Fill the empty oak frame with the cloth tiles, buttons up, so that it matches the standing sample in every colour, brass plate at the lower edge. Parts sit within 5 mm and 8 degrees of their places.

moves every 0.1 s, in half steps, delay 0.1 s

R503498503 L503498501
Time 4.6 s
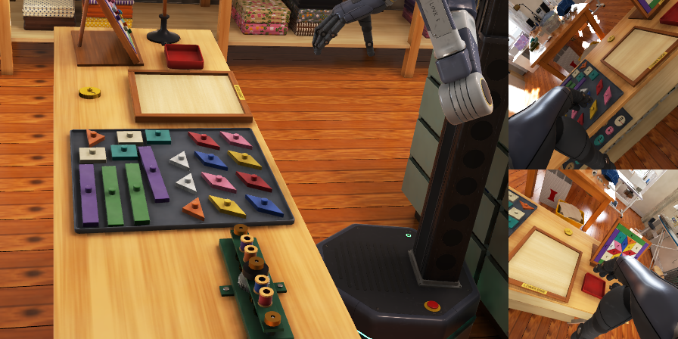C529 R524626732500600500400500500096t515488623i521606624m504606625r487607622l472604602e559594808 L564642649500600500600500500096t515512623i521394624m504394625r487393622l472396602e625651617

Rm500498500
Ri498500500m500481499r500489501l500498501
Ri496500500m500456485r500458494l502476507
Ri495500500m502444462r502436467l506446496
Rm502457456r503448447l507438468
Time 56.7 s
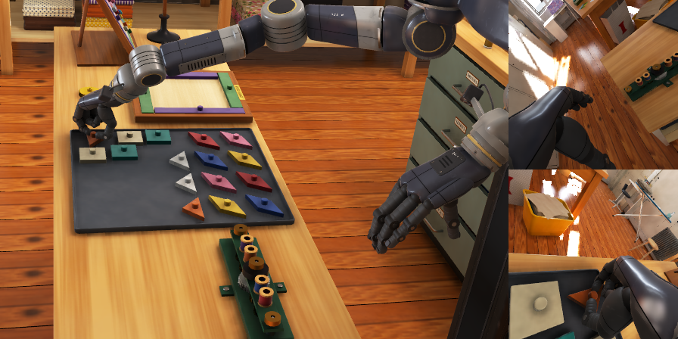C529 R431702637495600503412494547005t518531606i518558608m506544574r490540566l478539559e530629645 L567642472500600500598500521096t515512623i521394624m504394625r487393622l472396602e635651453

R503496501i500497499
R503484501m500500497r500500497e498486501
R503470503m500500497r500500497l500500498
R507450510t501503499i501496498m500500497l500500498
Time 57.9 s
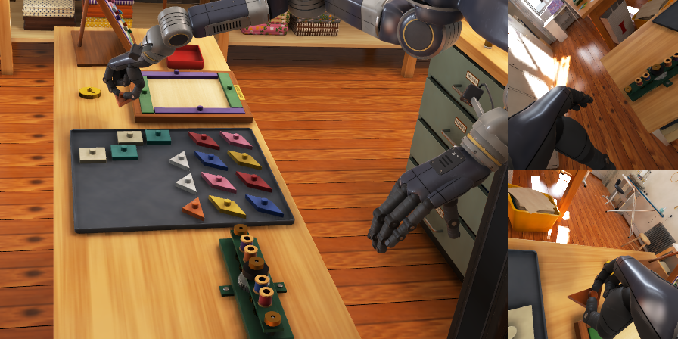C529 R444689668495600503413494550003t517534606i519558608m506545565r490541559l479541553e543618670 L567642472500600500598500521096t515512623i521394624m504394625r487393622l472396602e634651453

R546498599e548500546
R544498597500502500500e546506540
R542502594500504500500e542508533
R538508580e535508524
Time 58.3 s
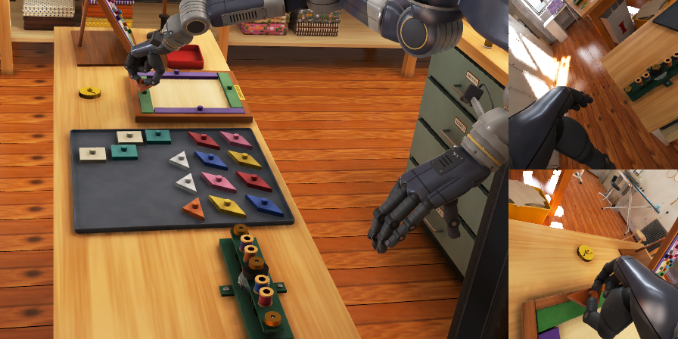C529 R453689689495600503414494551003t517534606i519558608m506545565r490542559l479541553e554618680 L567642472500600500598500521096t515512623i521394624m504394625r487393622l472396602e634651453

R528514562500502500500
R518522538
R510524518
R504514505
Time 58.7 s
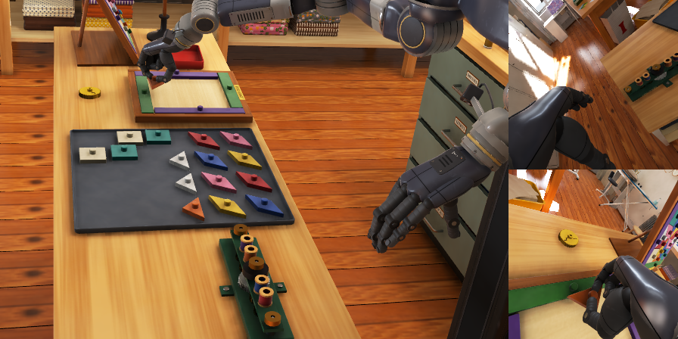C529 R458694701495600503415494552003t517534606i519558608m506545565r490542559l479541553e559621684 L567642472500600500598500521096t515512623i521394624m504394625r487393622l472396602e634651453

hold
R502498499
hold
R504500499500502500500
R506506498501508502500
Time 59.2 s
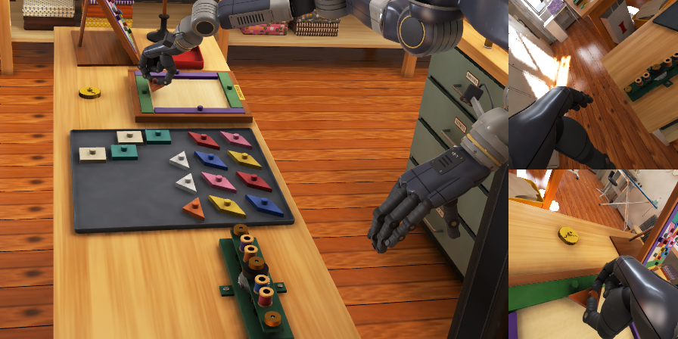C529 R459695702495600503415494553003t517534606i519558608m506545565r490542559l479541553e559622684 L567642472500600500598500521096t515512623i521394624m504394625r487393622l472396602e634651453

R510512499501512502500
R508512499500510500500
R504512501
R502512499
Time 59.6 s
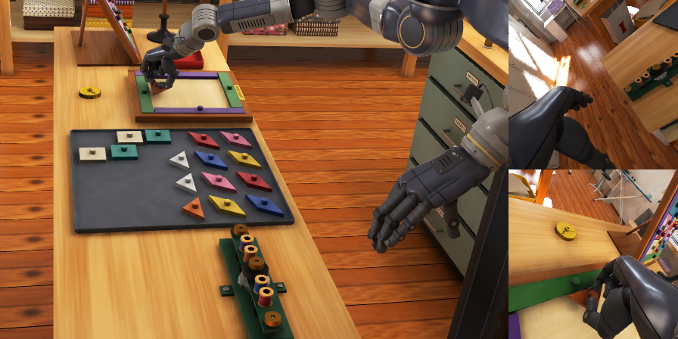C529 R460698702495600504419494558003t517534606i519558608m506545565r490542559l479541553e559623684 L567642472500600500598500521096t515512623i521394624m504394625r487393622l472396602e634651453

R502512499
R499506498
R497502499
R497500499
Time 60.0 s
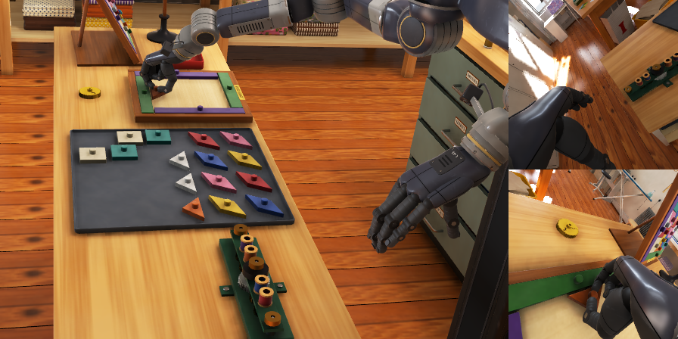C529 R459700702495600504419494558003t517534606i519558608m506545565r490542559l479541553e559624684 L567642472500600500598500521096t515512623i521394624m504394625r487393622l472396602e634651453

R499500498
hold
R502500499
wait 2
Rt500501499i500498499
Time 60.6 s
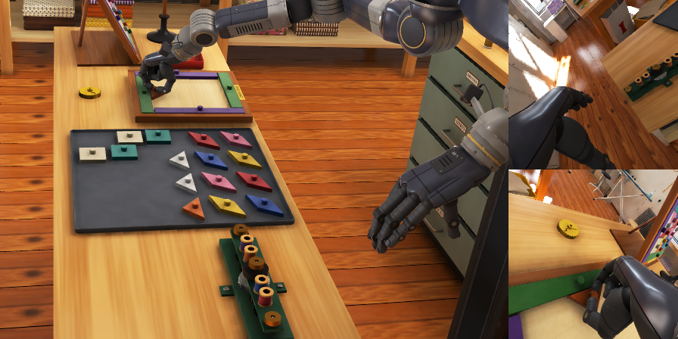C529 R459700701495600504419494558005t517532606i519560608m506545565r490542559l479541553e558625683 L567642472500600500598500521096t515512623i521394624m504394625r487393622l472396602e634651453

Rt500500501i500499500
Rt500498500i500502500
Rt500497501i500503500
Rt500498500
Ri500501500
R502492499t500496500i500503500
R502482499t500495501i500502500
R503466495t500497500i499503500m500499502r500500502l500499501e501476504
R506452486t500500501m500499505l500500503e506464506
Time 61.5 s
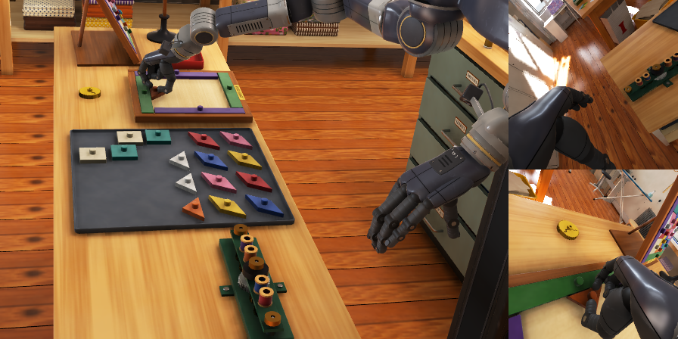C529 R459699701495600504419494558010t517529606i518563608m506545565r490542559l479541553e558624683 L567642472500600500598500521096t515512623i521394624m504394625r487393622l472396602e634651453

R511452461500502500500t500501500m500500506l500498505e509462508
R518464431t500501500m500500506r500500502e506466504
R524482410500502500500r500500502e500470500
R525492402500504500500l500500502e494478496
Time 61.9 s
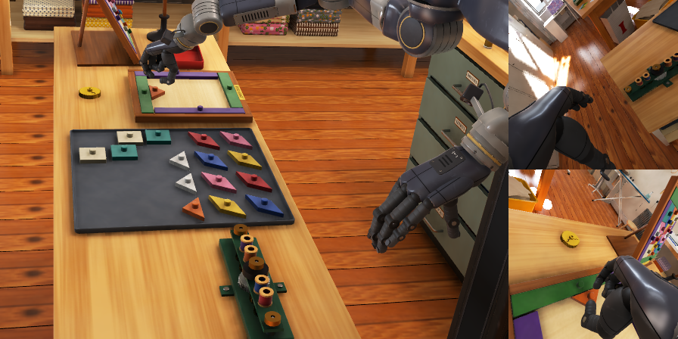C529 R461690693495600504419494559010t517529607i518564608m507544571r490541561l478539557e560616685 L567642472500600500598500521096t515512623i521394624m504394625r487393622l472396602e634651453

R524498398m500500501r500500502e486482490
R525500400500502500500m500500501r500500502e481490487
R525498400500502500500r500500502l501500501e478490484
R525498400497502499500r500500502e472494479
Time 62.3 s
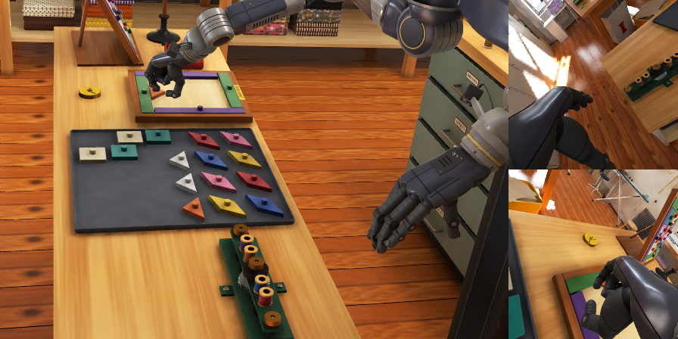C529 R466689671494600504421493561010t517529606i518564608m507544573r490541563l478539559e558612683 L567642472500600500598500521096t515512623i521394624m504394625r487393622l472396602e634651453

R527500399499504498500e467500475
R525500400r500499501e461502469
R525500400500502500500r500499501e459502465
R527500401499502498500e458504461
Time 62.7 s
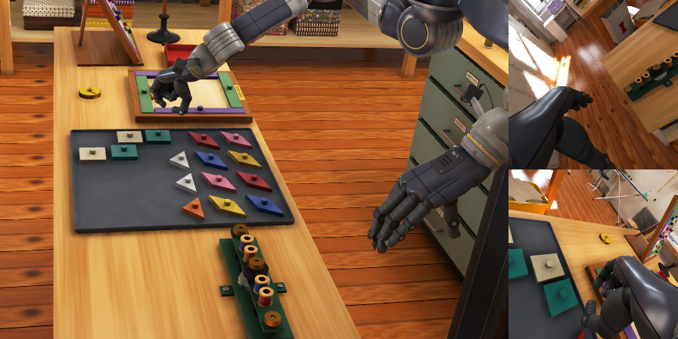C529 R471689649495600504422493562010t517529606i518564608m507544574r490541565l479539560e551611678 L567642472500600500598500521096t515512623i521394624m504394625r487393622l472396602e634651453

R527498401499502498500e456504455
R525500402500504500500e454508449
R525500400e455512445
R525498400499502498500e456516441
